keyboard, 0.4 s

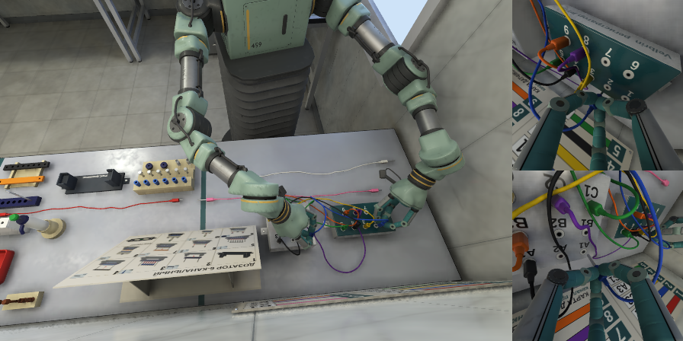R 143 647 128, 58 79 -18, 76 -61 -24, 3, tips 0 -6 141, 11 3 143, -11 3 143. L 384 692 176, -36 79 -50, 46 61 64, 2, tips 0 5 141, 11 -2 144, -11 -2 144. Base. Camera 777, 0 89 45, 100 0 0

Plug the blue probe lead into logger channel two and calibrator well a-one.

R> a3 f4 w2 z9 thumb 0 -1 1 index -1 0 0 middle 1 0 -1 L> d1 f3 w6 z8
